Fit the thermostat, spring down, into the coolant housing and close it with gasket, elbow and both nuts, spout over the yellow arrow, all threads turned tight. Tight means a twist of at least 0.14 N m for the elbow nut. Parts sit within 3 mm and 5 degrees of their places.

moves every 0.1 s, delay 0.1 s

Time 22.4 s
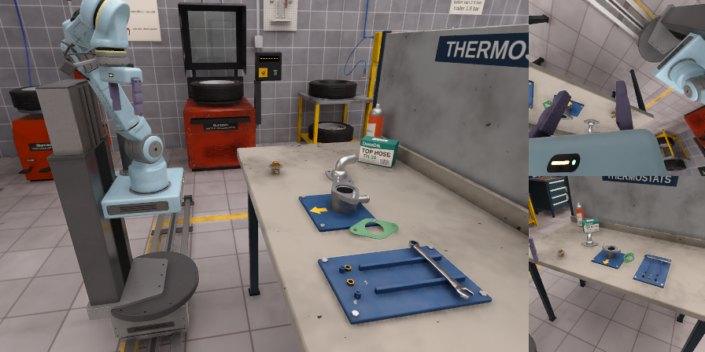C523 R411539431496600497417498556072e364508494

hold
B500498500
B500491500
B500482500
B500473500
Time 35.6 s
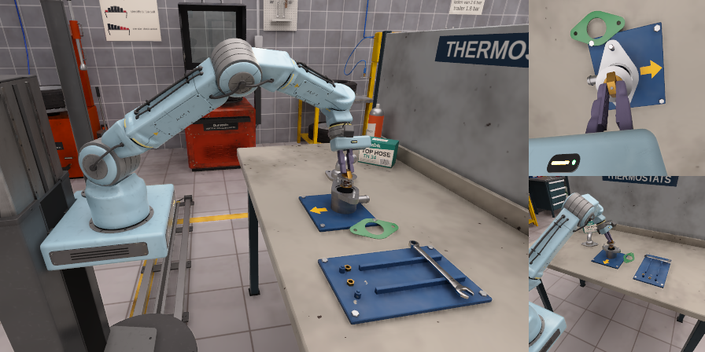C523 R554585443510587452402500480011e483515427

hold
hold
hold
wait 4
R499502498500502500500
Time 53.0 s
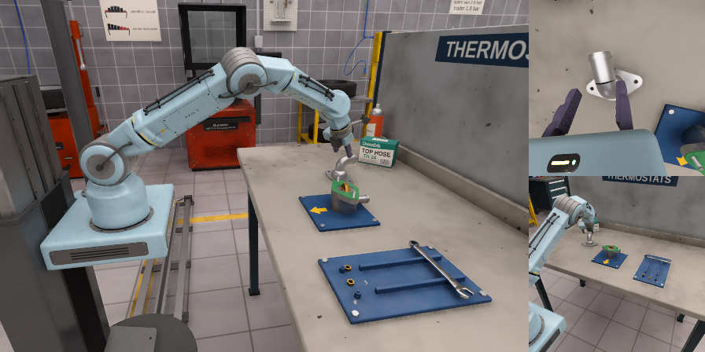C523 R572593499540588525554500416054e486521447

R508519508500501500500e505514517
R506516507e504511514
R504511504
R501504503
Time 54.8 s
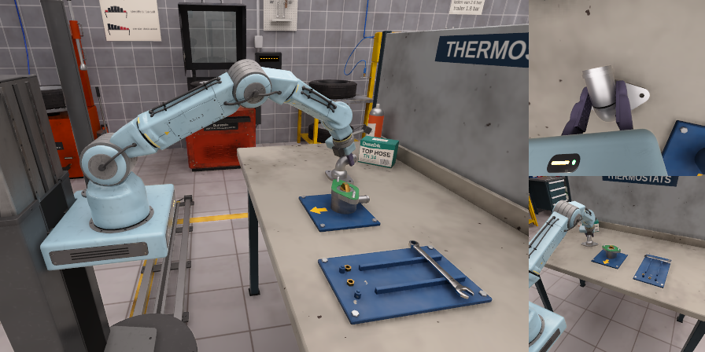C523 R575599503540588525554500416033e487525454

R494472490493487501500e494487495
R491474483489479502500
R488480476486471503500
R487485475486467504500
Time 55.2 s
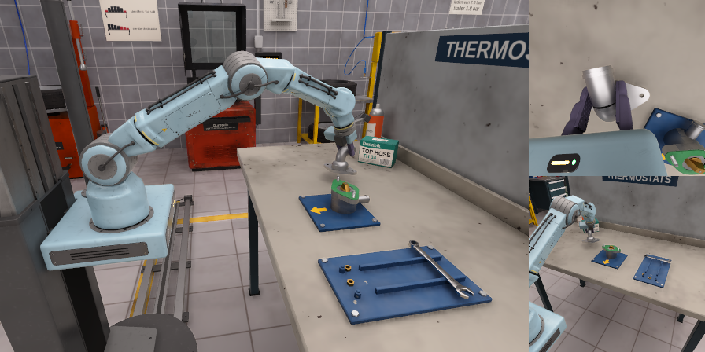C523 R572589497532592522573491432033e485520449

R486488473486465505500
R486490474488464506500
R486490474489463506500
R487490473491464506500
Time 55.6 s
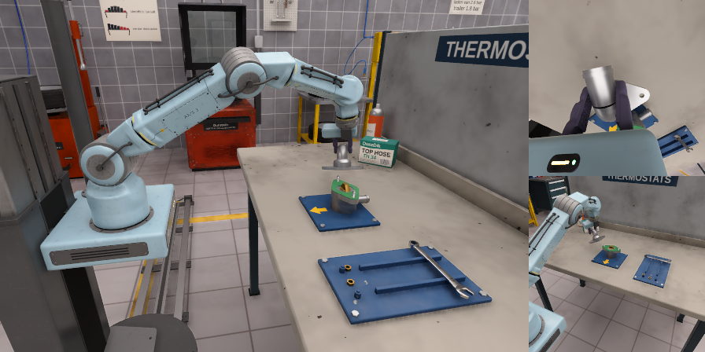C523 R566583485515598516598488482033e485519444

R486489473492463507500
R486490473494463508500e503505489
R486490474496464509500
R486490473497464509500
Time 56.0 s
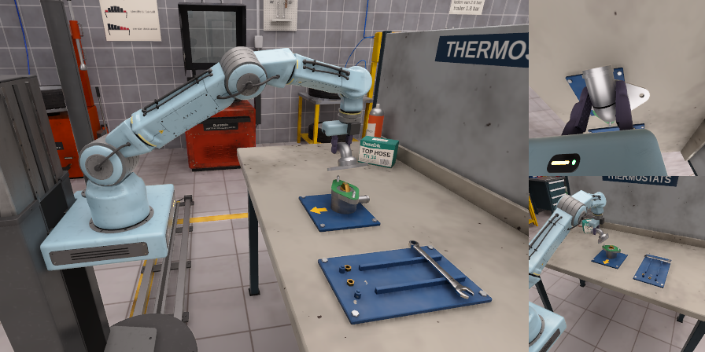C523 R560579474497600509593499537033e486520439

R486489474499464509500
R487490475501465510500
R488491476502466510500
R488491476503467510500
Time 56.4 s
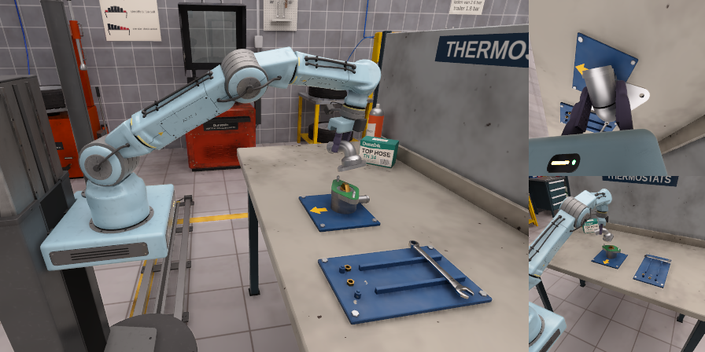C523 R554574463480598503560510579033e487521437

R488491477504470510500
R488494478505470510500
R488496478506470511500
R489498478507472511500
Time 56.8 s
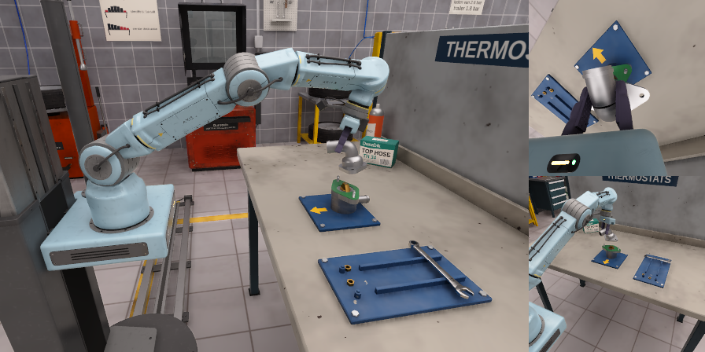C523 R549571453465594496516510598033e488522436

R491506481507476510500
R492513485506480508500
R496514492503489504500
R499511498501496501500
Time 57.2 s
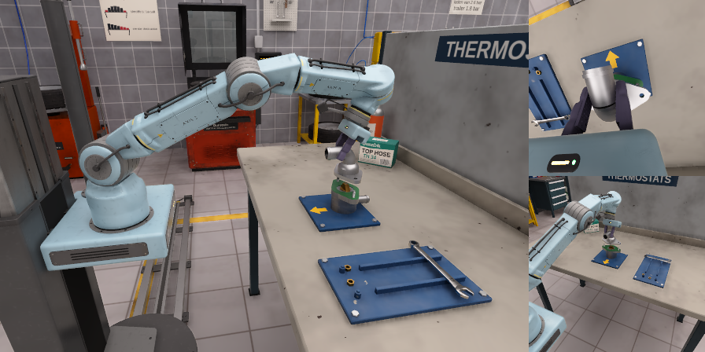C523 R545574445454588492483500599033e489525434

R500507500
R500504500
hold
hold
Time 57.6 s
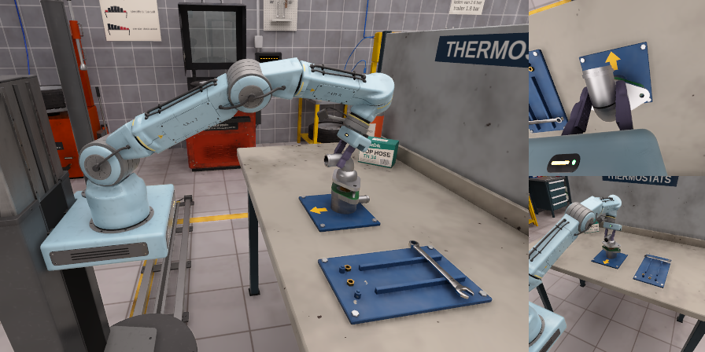C523 R545577445454588491481500598033e489525433

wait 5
R500500500
R500501500499500499500
R500503500e502501496
R500504500
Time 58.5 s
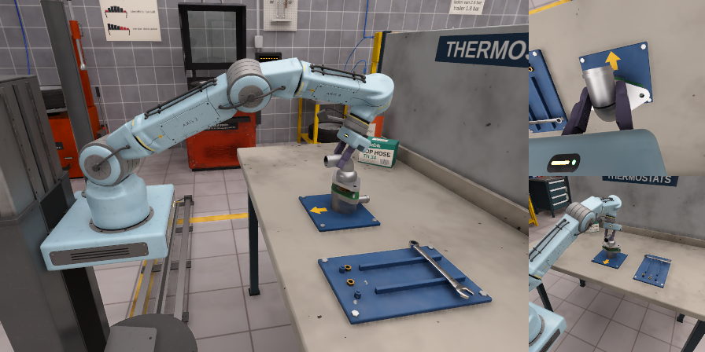C523 R545578445454589491481501598033e489525433

R500505499
R500506500
R501506500
R501507500
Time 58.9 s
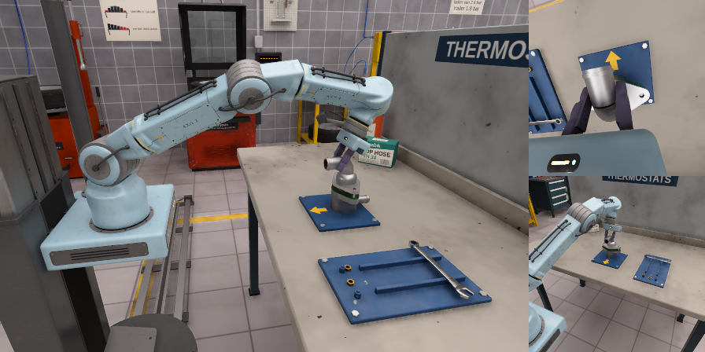C523 R545580445455589490481501598033e489526432

R500506500
R500505500
R500503500
R500503500
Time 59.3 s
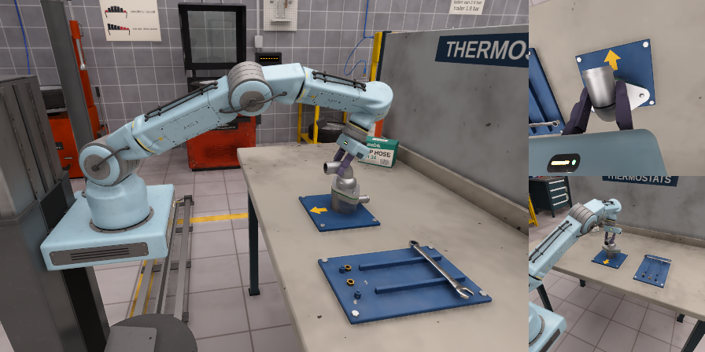C523 R545583445455589491481501598033e490527431

hold
hold
R500502500500500501512
hold
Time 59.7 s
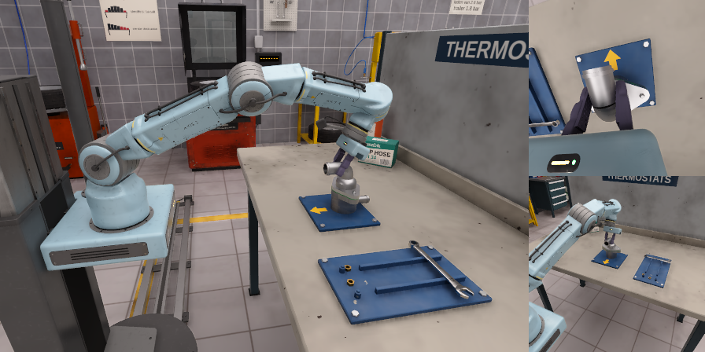C523 R545583445454588490481501598034e490527432

hold
hold
hold
hold
R502495502
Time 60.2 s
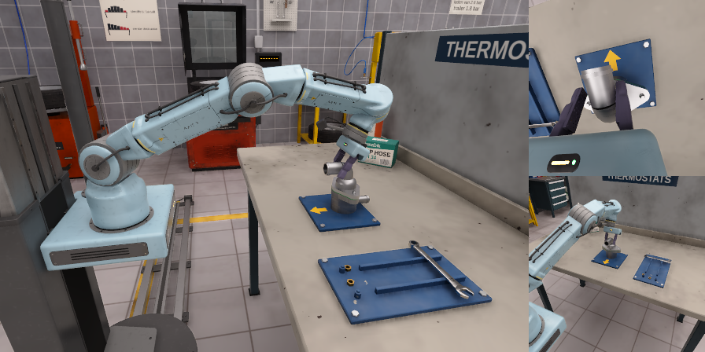C523 R545583445454588490481501598046e490527432

R505489504
R508478504
R510469502
R506468499501500499500
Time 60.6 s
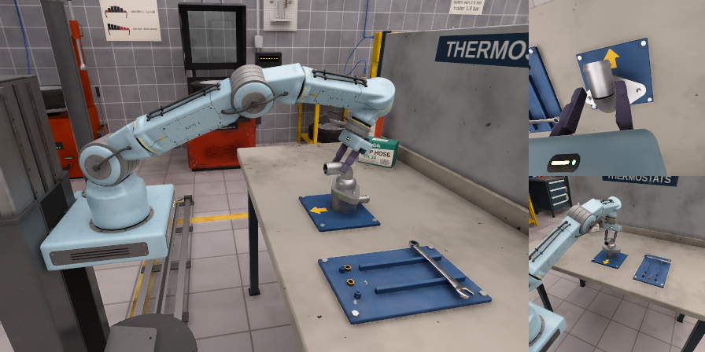C523 R548576446454588490481501598046e491530438

R502471495501500498478
R498483484501499497500
R497498478501499496500
R497507472501499495500
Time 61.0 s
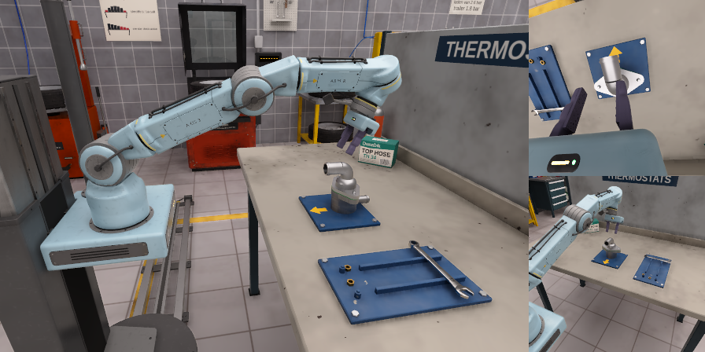C523 R549566443457590491481501598046e490527438

R497514467502499494500e487482461
R496521462502499492500e485484454
R496525456502498491500
R495525456502498490500
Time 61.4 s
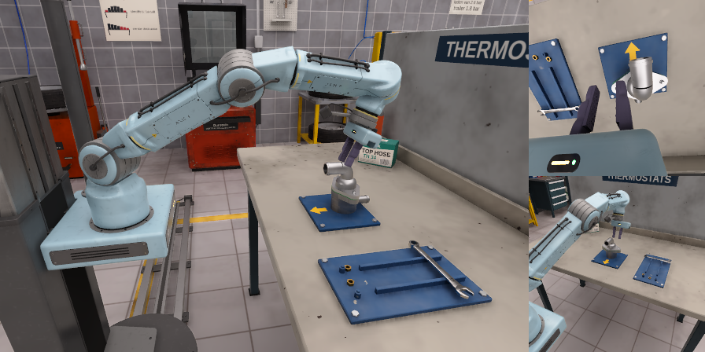C523 R547574426467594493479500598024e483518416

R496525456503498490500
R495525454503498490500
R496526454502498491500
R495525454502498491500e483503462
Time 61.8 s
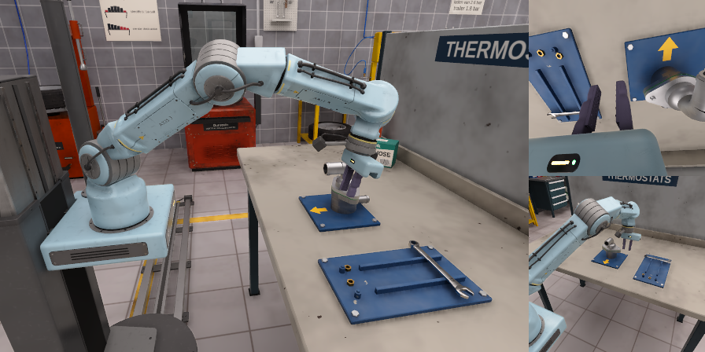C523 R545586406480598496476499597024e475516399

R495526453502498490500e483506461
R496525455502498490500e483507466
R496525459501499492500e486509470
R497523465501499493500
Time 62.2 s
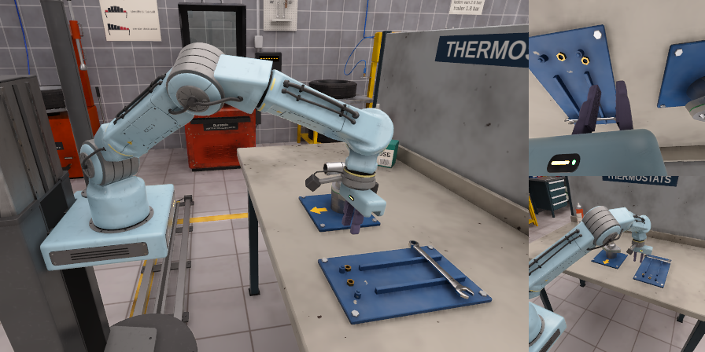C523 R543597387494600499472499596024e468519384

R498519477501499495500
R499513490
R500508497
R500504498
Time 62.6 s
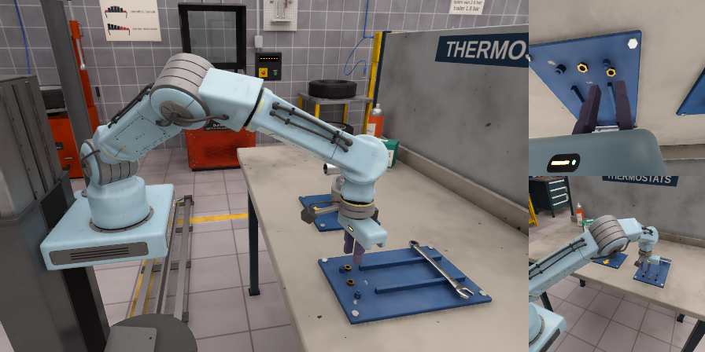C523 R542604378500600500471500596024e467522379

hold
hold
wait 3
R499504501
R498508501
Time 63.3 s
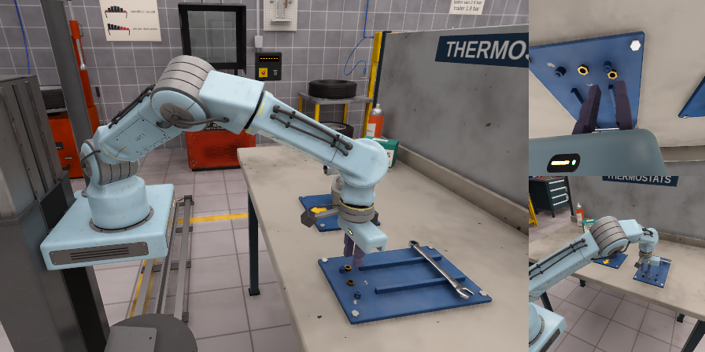C523 R542605378500600500471500596024e467522379

R499511500
R500512499
R500510500
R500507500
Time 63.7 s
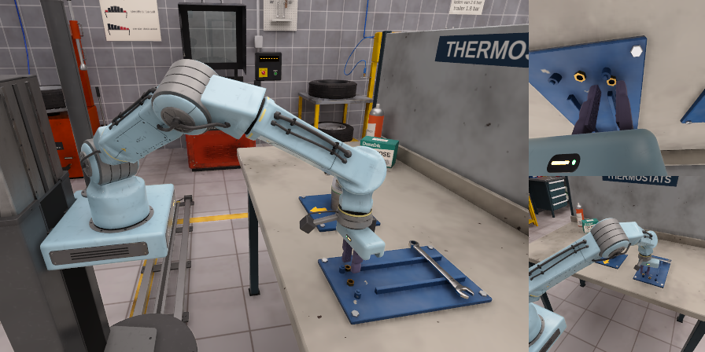C523 R542610378500600500471500596024e468524378

R500503499
hold
R500500500
hold
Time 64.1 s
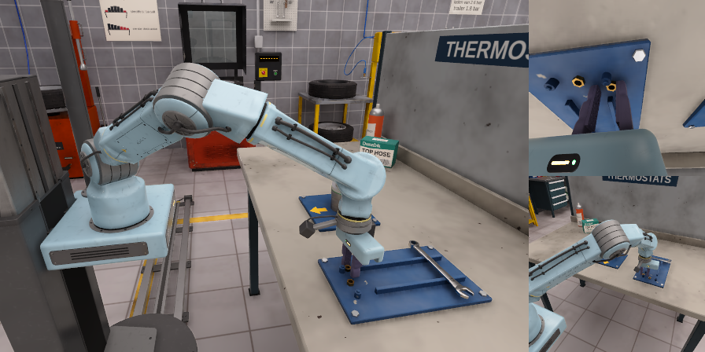C523 R542611378500600500471500596024e468525378

R500500500500500499476
R500500500
R500500500500500500500
hold
hold
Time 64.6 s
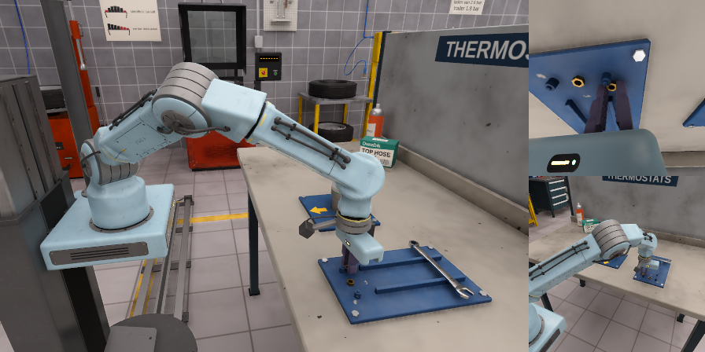C523 R542611378500600500471500596012e468525378

hold
hold
hold
R500493500
R500486501500499500500
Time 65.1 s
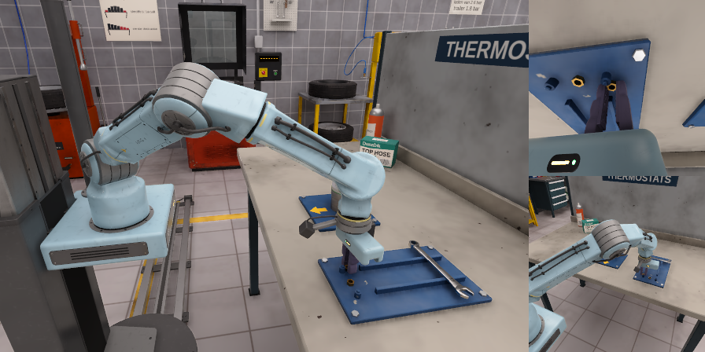C523 R542611378500600500471500596012e468525378

R501482505500496500500
R503482512500492500500
R507481525500485500500
R510483536500477500500e507495514
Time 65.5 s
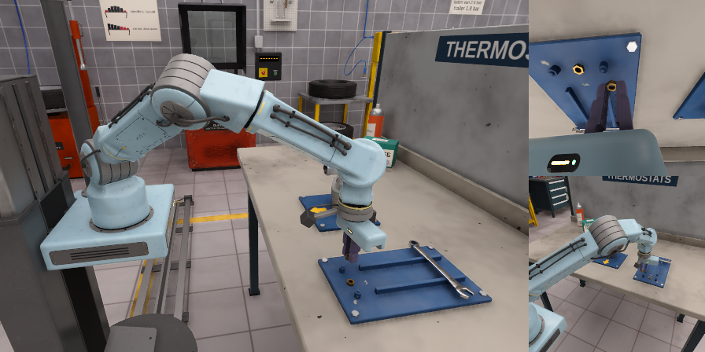C523 R543603382500600500463500593012e467520382

R513483544500471500500e510497516
R514481548500468500500e512496521
R514480550500468500500e513496523
R514480551500467500500e513497524
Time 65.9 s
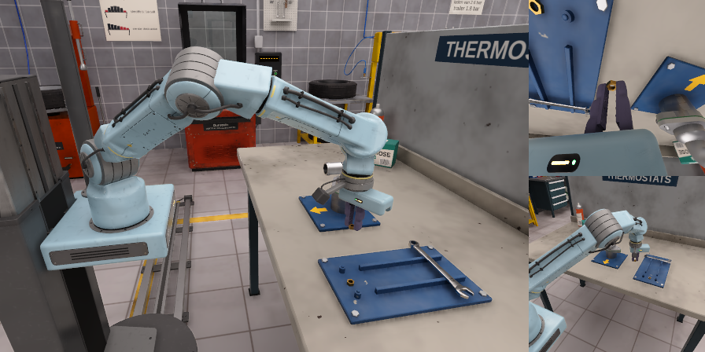C523 R548595401500600500427500568012e472518390

R513481549500468500500e513499525
R513482548500469500500
R511486541500473500500
R509492533501479500500
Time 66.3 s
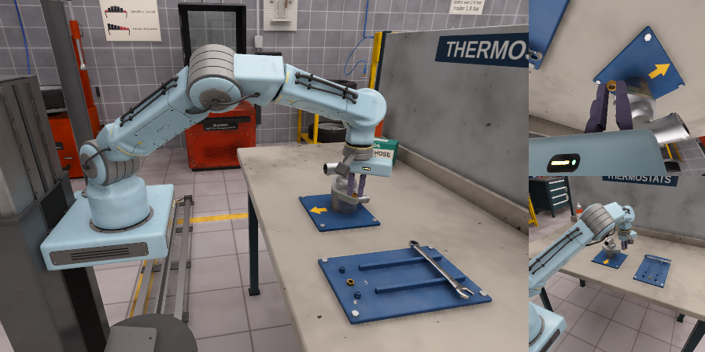C523 R554587423500600500404500527012e478518402

R506499520501487500500
R503505508500494500500
R501505503500497499500
hold
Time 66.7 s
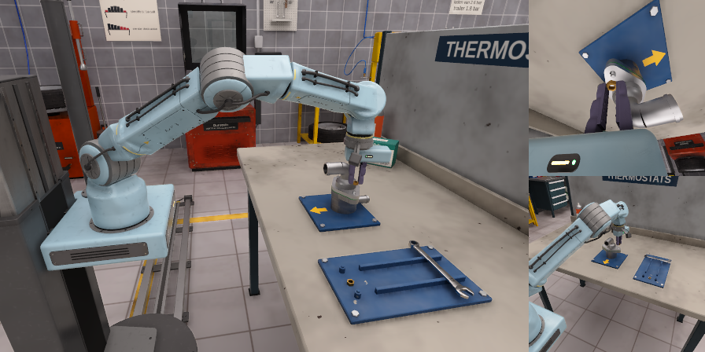C523 R556587430500600500400500509012e480520405

R500501500500500500500
hold
R500500500
hold
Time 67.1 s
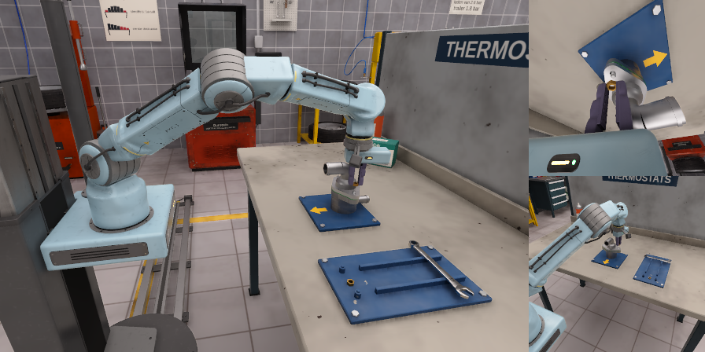C523 R556587430500600500400500509012e480520405

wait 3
R500505500
R499509500
R499510500
R500508500
